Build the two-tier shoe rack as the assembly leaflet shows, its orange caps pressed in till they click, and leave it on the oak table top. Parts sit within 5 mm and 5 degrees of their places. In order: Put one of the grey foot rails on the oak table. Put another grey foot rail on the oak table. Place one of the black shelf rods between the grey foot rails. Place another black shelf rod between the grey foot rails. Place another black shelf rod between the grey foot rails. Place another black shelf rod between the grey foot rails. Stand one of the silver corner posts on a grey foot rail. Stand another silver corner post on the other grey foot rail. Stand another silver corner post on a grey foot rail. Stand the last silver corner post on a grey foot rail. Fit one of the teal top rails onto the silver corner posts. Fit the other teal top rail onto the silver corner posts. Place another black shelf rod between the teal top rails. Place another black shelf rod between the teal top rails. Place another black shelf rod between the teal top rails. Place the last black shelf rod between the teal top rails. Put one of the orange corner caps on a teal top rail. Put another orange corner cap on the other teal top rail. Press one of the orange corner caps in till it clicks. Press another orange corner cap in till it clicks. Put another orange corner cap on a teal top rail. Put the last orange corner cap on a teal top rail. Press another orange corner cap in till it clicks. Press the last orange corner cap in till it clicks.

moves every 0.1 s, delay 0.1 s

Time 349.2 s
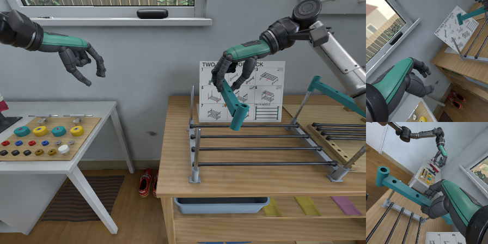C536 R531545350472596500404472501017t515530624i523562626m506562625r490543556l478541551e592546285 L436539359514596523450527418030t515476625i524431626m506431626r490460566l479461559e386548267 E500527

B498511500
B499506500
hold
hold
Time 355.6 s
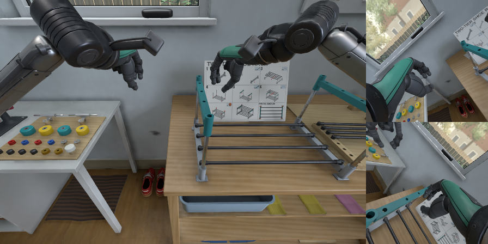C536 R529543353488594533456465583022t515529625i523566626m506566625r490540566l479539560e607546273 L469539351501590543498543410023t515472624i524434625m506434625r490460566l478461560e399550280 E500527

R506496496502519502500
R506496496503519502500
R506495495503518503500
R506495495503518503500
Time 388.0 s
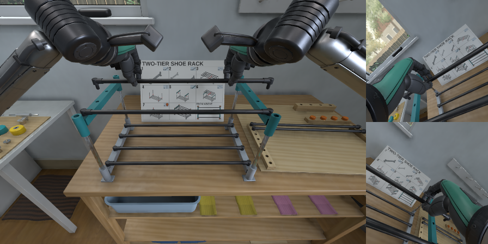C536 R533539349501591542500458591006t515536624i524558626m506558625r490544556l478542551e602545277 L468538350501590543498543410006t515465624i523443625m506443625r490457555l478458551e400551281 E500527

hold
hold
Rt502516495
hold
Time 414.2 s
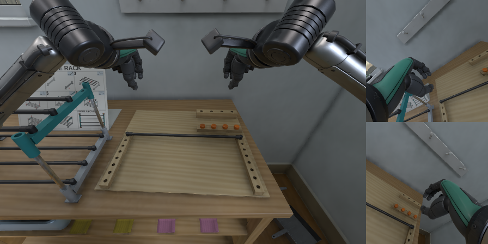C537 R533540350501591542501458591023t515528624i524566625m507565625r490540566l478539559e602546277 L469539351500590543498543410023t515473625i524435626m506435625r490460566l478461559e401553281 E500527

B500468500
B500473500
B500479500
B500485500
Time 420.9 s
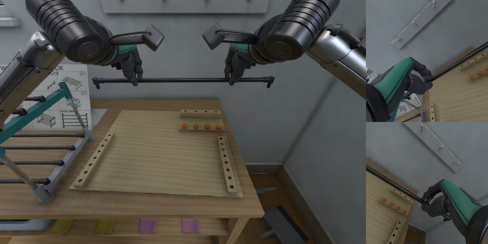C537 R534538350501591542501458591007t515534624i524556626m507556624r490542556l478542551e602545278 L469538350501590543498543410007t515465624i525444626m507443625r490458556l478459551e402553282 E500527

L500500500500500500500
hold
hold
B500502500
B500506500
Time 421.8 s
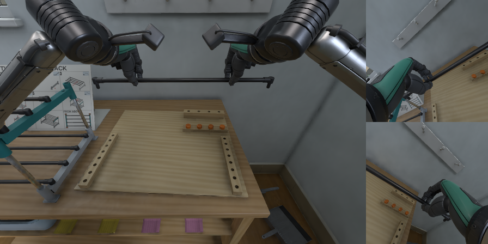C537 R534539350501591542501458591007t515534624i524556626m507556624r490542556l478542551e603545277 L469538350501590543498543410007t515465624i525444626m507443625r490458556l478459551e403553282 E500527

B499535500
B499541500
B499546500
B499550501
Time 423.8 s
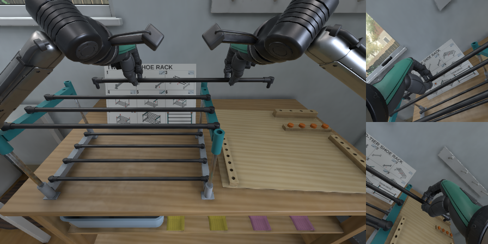C537 R534538350501591542501458591007t515534624i524556625m506556624r490543556l478542551e605545277 L469538350501590543498543410007t515465624i525444626m507443625r490457556l478459551e406553281 E500527

B499545500
B499540500
B499535500
Rt503517494 B499529500
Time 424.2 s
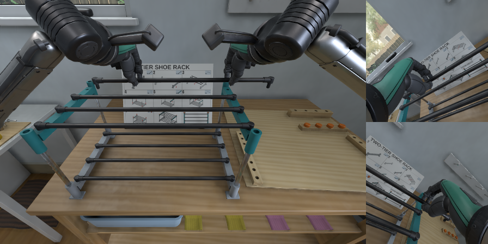C537 R534538350501591542501458591007t515534624i524556625m506556624r490543556l478542551e604545278 L469538350501590543498543410007t515465624i525444626m507443625r489457556l478459551e404553281 E500527

B500523500
B500517500
B500511500
B500505500
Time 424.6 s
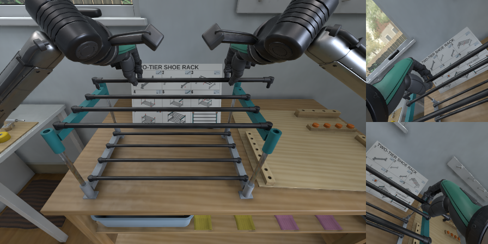C537 R534538350502591542501458591007t515534624i524556625m506556624r490543556l478542551e602545277 L469538350501590543498543410007t515465624i525444626m507443625r489457556l478459551e403553281 E500527

hold
hold
hold
hold
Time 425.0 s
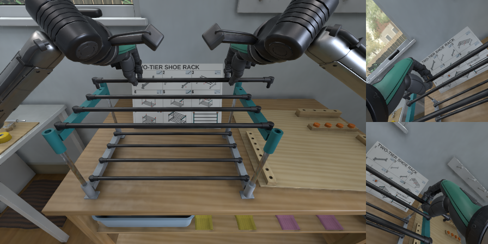C537 R534538350501591542501458591007t515534624i524556625m506556624r490543556l478542551e602545278 L469538350501590543498543410007t515465624i525444626m507443625r489457556l478459551e402553281 E500527

hold
R495502508 L495502508
R490505518 L490505518
R484509528 L484509529
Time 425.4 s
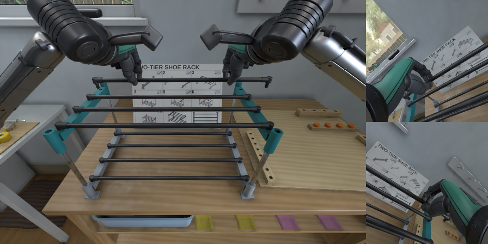C536 R532540354501591542501458591007t515534624i524556625m506556624r490543556l478542551e600546280 L467539354501590543498543410007t515465624i525444626m507443625r489457556l478459551e402554281 E500527

R481510533501501500500 L481511534501501500500
R480510533 L480511534
R482509529 L483509530
R488509519 L488509520501500500500
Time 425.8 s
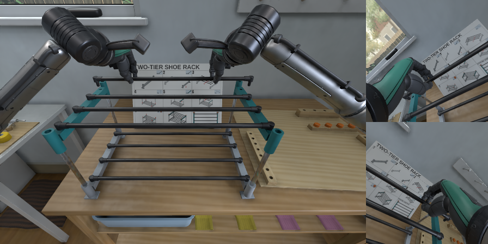C537 R525543365502591542501458591007t515534624i524556625m506556624r490543556l478542551e593547284 L460543366501590543498543410007t515465624i525444626m507443625r489457556l478459551e401555280 E500527

R494509510 L494510510
R498506504 L498506503
R499502501501500500500
L500499500
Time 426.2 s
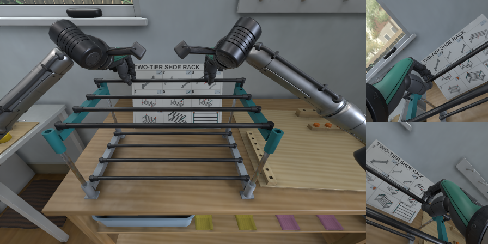C537 R523547370502591542501458591007t515534624i524556625m506556624r490543556l478542551e588548286 L458546371501590544498544410007t515465624i525444626m507443625r489457556l478459551e401557279 E500527

L500500500
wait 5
L501499499
hold
hold
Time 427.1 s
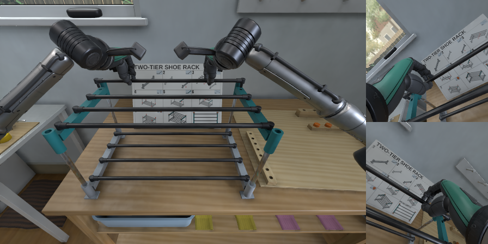C537 R523547370502590543501457590007t515534624i524556625m506556624r490543556l478542551e588548286 L458546371501590544498544410007t515465624i525444626m507443625r489457556l478459551e401557279 E500527

L501499500
hold
R500500499
R501502499 L501502499
R501504500 L502504499
R501505500 L502506500
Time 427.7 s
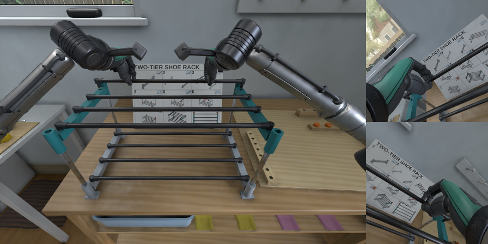C537 R523547370502590543501457590007t515534624i524556625m506556624r490543556l478542551e589549286 L458546371501590544498544410007t515465624i525444626m507443625r489457556l478459551e401557279 E500527

R500504500 L501505500
R499504500 L500505500
R499503500 L500504499
Re501497500
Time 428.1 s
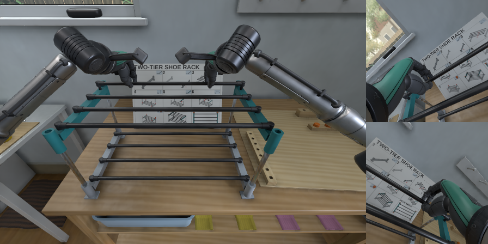C537 R523550370502591542501458591007t515534624i524556625m506556624r490543556l478542551e589550286 L458549371501590544498544410007t515465624i525444626m507443625r489457556l478459551e401558279 E500527

R500500499
hold
hold
hold
R500505500t501509498i499497499m500496498 L501504500t501491497i499505498m500503498
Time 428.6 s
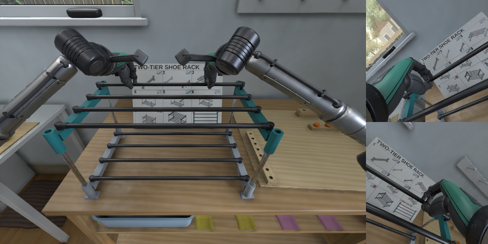C537 R523550370502590543501457590007t515534624i524556625m506556624r490543556l478542551e590549285 L458549371501590544498544410007t515465624i525444626m507443625r489457556l478459551e400558278 E500527

R500510500t500501500i500499500m500499500 L501508500t499500500i500501500m500501500
R500508499t500499500i500501500m500501500 L500508499t500501500i500499500m500499500
Rt500499500i500502500m500502500 L500503499t500501500i500498500m500498500
Rt500498500i500502500m500502500 Lt501501500i500497500m500497500
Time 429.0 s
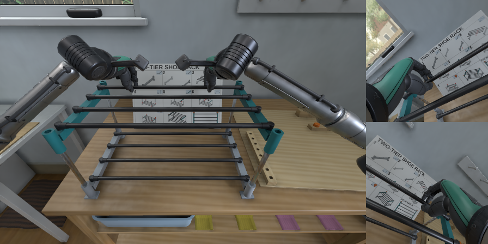C537 R523553370502590543501457590010t515533625i524558626m506558625r490543556l478542551e590550285 L458552371501590544498544410010t515467624i525442626m507442625r489457556l478459551e400560278 E500527

Rt500498500i500503500m500503500 Lt501502500i500497500m500497500
R500500500t500495500i500507500m500506500r500498503l501498502 Lt500506500i499491499m500493500r500502503l500501503
Rt500497500m500506500r500499503l500499502 Lt500504500i499493499r501503504
R500498500r500498507l500499504 L500498500r500502507l501502506
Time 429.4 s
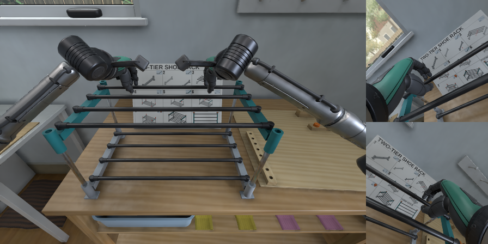C537 R523553370502590543501457590019t515529625i524563626m507563625r490542558l478541552e590550285 L458552371501590544498544410020t515471624i524436626m507437625r490458558l478459552e400560278 E500527

R501489499r500499505l500499503 L500489499i500499500l501501503e499492503
R502478498500499500500i499501500r500500504l501498504 L500479498499501500500r500501503
R510475489498495500500i499500500r500500502 L502475489498505500500i500501500r500500502l500500502
R520478479495491500500r500500502l501499504 L506477479496509501500r500500502l501501502
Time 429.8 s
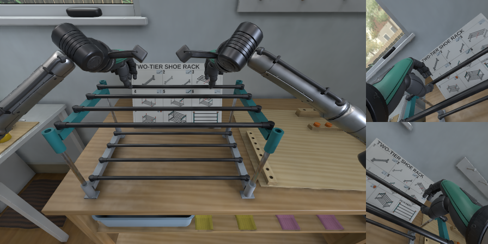C537 R524547369501591542500458591022t515528625i524566626m507565625r490541564l479539557e590549285 L459546370502590543496543410024t515472624i524433625m507434625r490460563l479461556e400557279 E500527

R528483470493487500500l500500502 L509481470494512501500r500500502l500500502
R531485467493485500500r500500501 L510484468492514501500l500500502
R527488472494487500500l500500501e530493476 L509488472493512501500
R520491479495490500500 L506491479495509501500
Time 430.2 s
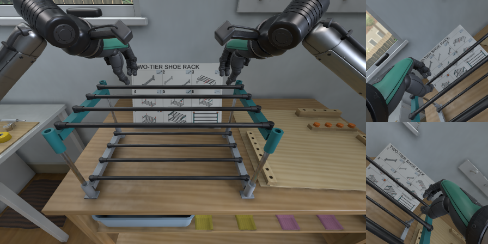C537 R535540357494594534483466592022t515528625i523566626m507565625r490541565l479539559e601546278 L462539358507594534480535408023t515472624i524434625m507434625r490460566l478461559e398553278 E500527

R511495488497494500500 L503495488497506500500
hold
R500499500
hold
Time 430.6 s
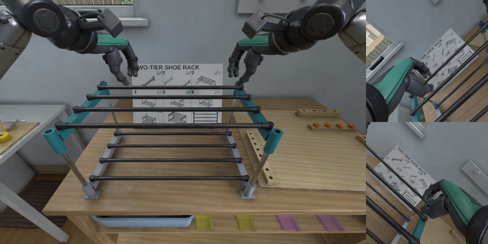C537 R539539352492595530477469592022t515528625i523566626m507565625r490541566l479539560e607545273 L463537353509595530473532409023t515472624i524434625m507434625r490460566l478461559e397552278 E500527

hold
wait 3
Lt500503501i500495502m499503498
Lt500514502i498482503m498514487
Lt500528501i497471501m499521470
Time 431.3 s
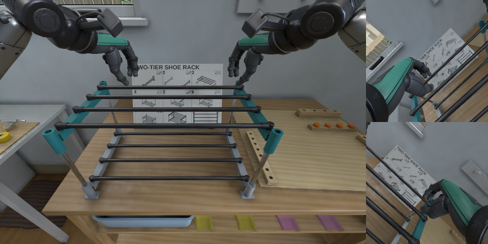C537 R538539353492595530477469592022t515528625i523566626m507565625r490541566l479539560e607545273 L463537353509595530473532409024t515473625i524433626m506435625r490460566l478461559e397552278 E500527

Lt500533498i494469497m500517459
Lt500525496i494479495m501507466
Li495490497m501502484
Lm501500494
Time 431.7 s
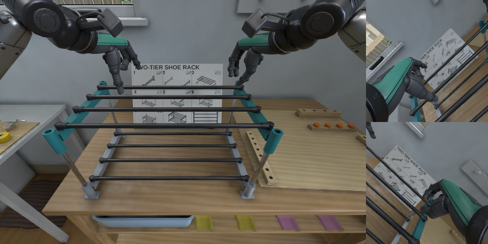C537 R538539353492595530477469592022t515528625i523566626m507565625r490541566l479539560e607545273 L463537353509595530473532409064t515507624i518398625m506457581r490460566l478461559e397552278 E500527

Lm500499497
Lt500501500
Rt500498500i500503500 Lm500500499
Rt500489501i499513502m499491494
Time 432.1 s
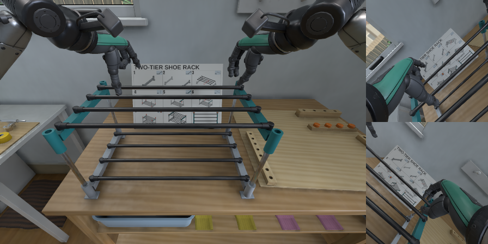C537 R538539353492595530477469592023t515528625i523566626m507565625r490541566l479539560e607545273 L463537353509595530473532409072t515512623i516395624m506456574r490460566l478461559e397552278 E500527

Rt500475502i497527502m499481476
Rt500468499i495530499m499481461
Rt501472497i495525496m502490462
Ri495514496m501499478
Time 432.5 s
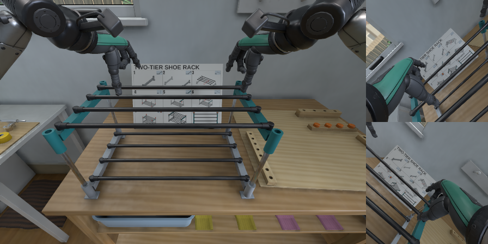C537 R538539353492595530477469592061t515496625i519600626m506544585r490541566l479539560e607545273 L463537353509595530473532409072t515512623i516395624m506457574r490460566l478461559e397552278 E500527

Rt500492498m500499490
Rm500499496
hold
B500499500
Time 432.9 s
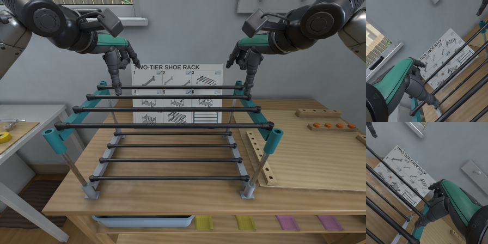C537 R538539353492595530477469592071t515488623i516604624m506543575r490541566l479539560e607545273 L463537353509595530473532409072t515512623i516395624m506457574r490460566l478461559e397552278 E500527

Rm500500499 B500496500
B500491500
B500485500
B500479500
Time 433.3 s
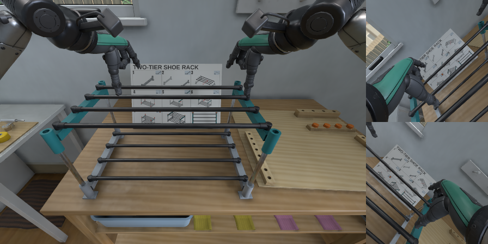C537 R539539353492595530477469592071t515488623i516604624m506543574r490541566l479539560e607545273 L464538353509595530474532409072t515512623i516395624m506457574r490460566l478461559e397552278 E500527

B501474500
B501469500
B501464500
B500459500
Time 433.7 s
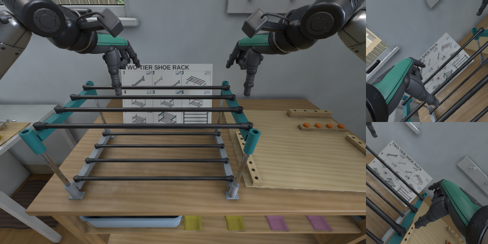C537 R539539353492595530477469592071t515488623i516604624m506543574r490541566l479539560e605545273 L463538353509595530473532409072t515512623i516395624m506457574r490460566l478461559e396552278 E500527

R502500499 B501454500
B501450500
B501446500
B500443500
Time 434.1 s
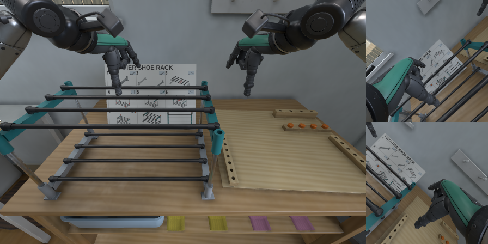C537 R539539352492595530477469592071t515488623i516604624m506543574r490541566l479539560e607545273 L463538353509595530473532409072t515512623i516395624m506457574r490460566l478461559e398552278 E500527

B501440500
B501438500
B501435499
B501433499
